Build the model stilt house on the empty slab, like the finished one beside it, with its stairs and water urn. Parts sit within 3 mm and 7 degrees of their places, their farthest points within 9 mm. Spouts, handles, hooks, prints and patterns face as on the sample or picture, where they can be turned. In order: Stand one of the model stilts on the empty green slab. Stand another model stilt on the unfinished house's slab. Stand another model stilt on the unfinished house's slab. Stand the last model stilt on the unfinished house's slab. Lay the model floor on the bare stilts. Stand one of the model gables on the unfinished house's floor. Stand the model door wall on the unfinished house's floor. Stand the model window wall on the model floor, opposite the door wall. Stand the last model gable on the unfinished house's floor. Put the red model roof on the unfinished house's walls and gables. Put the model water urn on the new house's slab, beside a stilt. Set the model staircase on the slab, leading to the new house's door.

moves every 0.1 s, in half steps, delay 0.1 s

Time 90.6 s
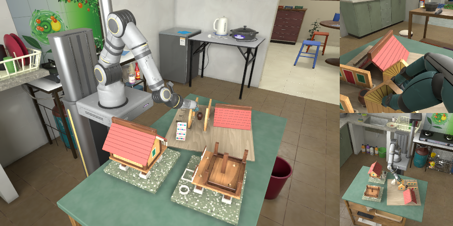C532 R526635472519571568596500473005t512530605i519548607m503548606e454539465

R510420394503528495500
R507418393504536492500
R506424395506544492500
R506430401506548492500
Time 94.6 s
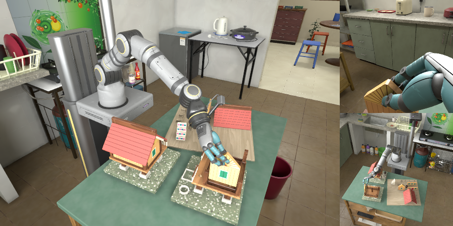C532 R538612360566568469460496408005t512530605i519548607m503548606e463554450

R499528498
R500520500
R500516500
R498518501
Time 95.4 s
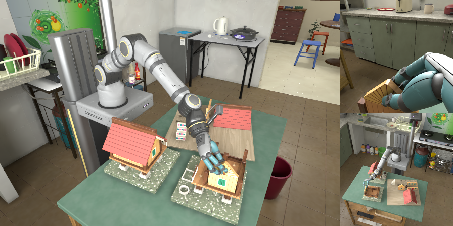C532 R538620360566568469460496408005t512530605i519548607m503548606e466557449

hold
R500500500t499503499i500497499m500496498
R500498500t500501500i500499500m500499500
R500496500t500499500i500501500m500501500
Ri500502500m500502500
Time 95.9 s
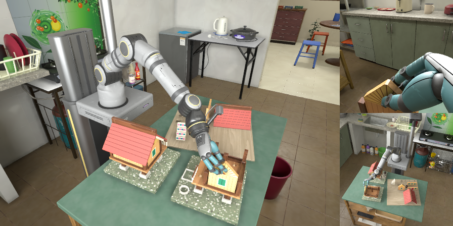C532 R538620360566568469460496408006t512529606i519548607m502548606e466557449

Rt500499500i500502500m500502500
R499494498t500498500i500503500m500503500
R490482503t500495499i500506499m500505499
R480468509t500492499i499509499m501509499
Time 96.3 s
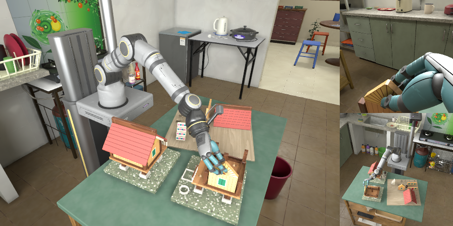C532 R538620360566568469460496408009t513528606i519550607m502550607e466557449

R471454514t500488499i499513499m501512499
R468448519499498503500m501510500
R481454538495492510500i500506500m500506500
R496466558491484518500
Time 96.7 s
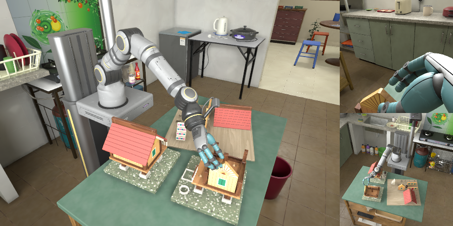C532 R535613362566568469461496408032t512517605i518562606m503562605e462551452

R510480583488476527500
R516490596487470531500
R520496607486468534500
R520502615484468535500
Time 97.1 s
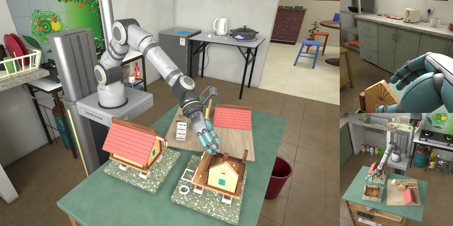C532 R535609374560574471473486405037t512515605i518564606m503564606e459544459

R522506627484468535500
R523508636484468535500
R524510639485470532500
R523510642487472531500
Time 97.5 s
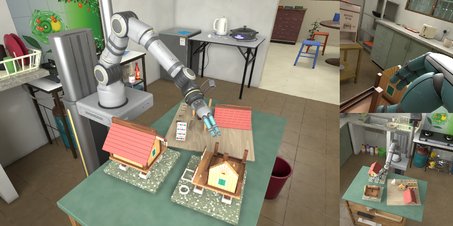C532 R538610395550583474495473404037t512515605i518564606m503564606e457539467

R523512642488474529500
R522514640489472531500
R522516634487472531500
R522516627486470534500
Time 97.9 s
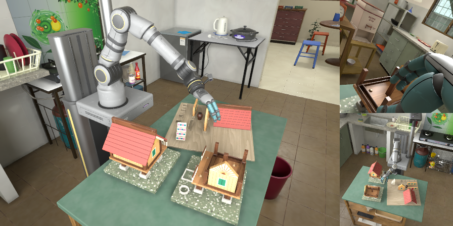C532 R542612419539589475515467407037t512515605i518564606m503564606e455537474

R522516621484468535500
R522518619484468537500
R521520617484468537500
R520520615484468537500
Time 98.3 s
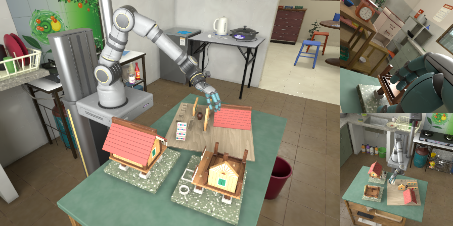C532 R544615437527592472535464414037t512515605i518564606m503564606e456536479

R520522615484468535500
R520524613484466535500
R519526612486468534500
R518528608486468536500
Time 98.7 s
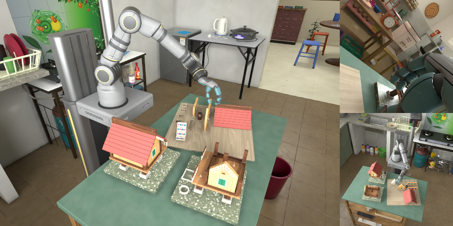C532 R548619459512593466560466428037t512515605i518564606m503564606e461538482

R517530606484468537500
R517532604484468537500
R516534602484468535500
R516536602486468534500
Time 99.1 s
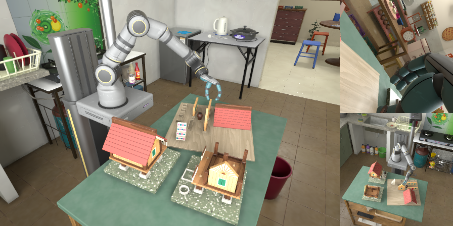C532 R551624477500591459579475443037t512515605i518564606m503564606e467543486

R517538604486466534500e544544540
R518542608486468534500
R517548612485470532500
R518552614488474527500
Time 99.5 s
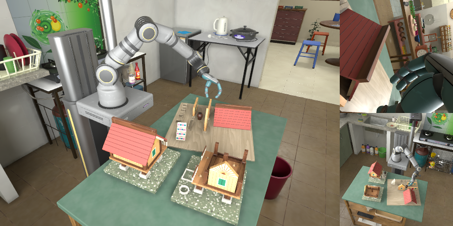C532 R553629492491587451590486459037t512515605i518564606m503564606e475550492

R515552606492480520500
R512546591494486514500
R508538565
R505528542
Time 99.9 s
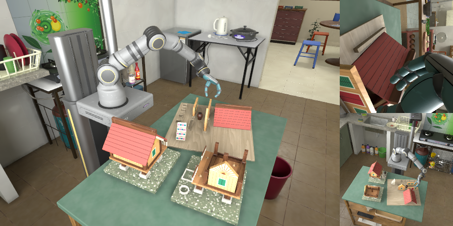C532 R556638512485581443596499473037t512515605i518564606m503564606e482562501

R503516522
hold
hold
hold
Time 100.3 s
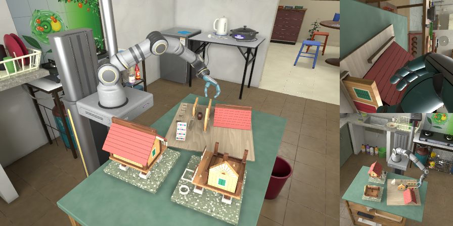C532 R557642518485580442597500475037t512515605i518564606m503564606e484567505

hold
hold
hold
R501498496
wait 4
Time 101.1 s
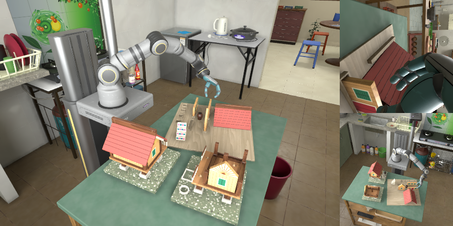C532 R557642518485580442597500475037t512515605i518564606m503564606e484567505

R496514489t500506500i500494500m500494500
R493528477
R492538469t500506500i500494500m500494500
R492538469t500505500i500495500m500496500
R493532473t501504499i500496499m500498499
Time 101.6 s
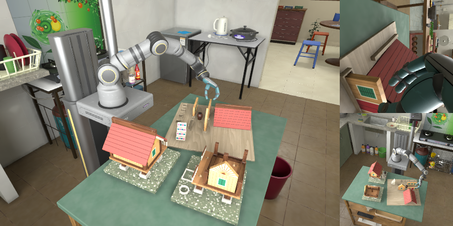C532 R556645516485580442597500475027t512519605i518559606m503559606e484567504

R493524479t500501500i500498500m500498500
R496514487t500503499i500497499m500498499
Rt500508498i499494498m500497499
Rt500500501i499500500m501500500
